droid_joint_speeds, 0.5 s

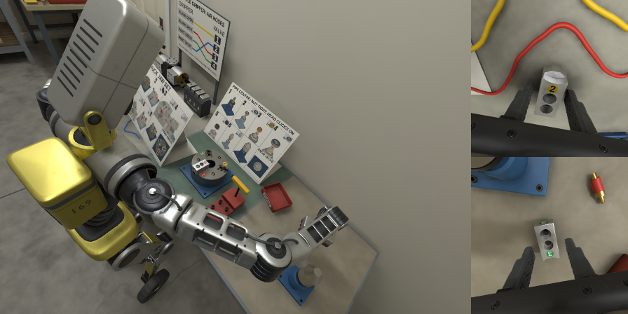R joints 96 77 -109 60 -82 79 -29, 400 -614 66, 0 0 -100, -19 98 0, 46. L joints 81 53 -95 44 102 -70 -41, 548 499 25, 16 -8 -98, 48 88 0, 47. Torso joints 429. Base. Camera -83 -444 820, 60 27 -75, 62 -76 21

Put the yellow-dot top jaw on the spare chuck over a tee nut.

[0.00, 0.00, 0.00, 0.00, 0.00, 0.00, 0.00, 0.58, 0.06, 0.06, 0.01, 0.09, -0.03, -0.05, 0.05, 1.00, 0.000, 0.000, 0.000, 0.000]
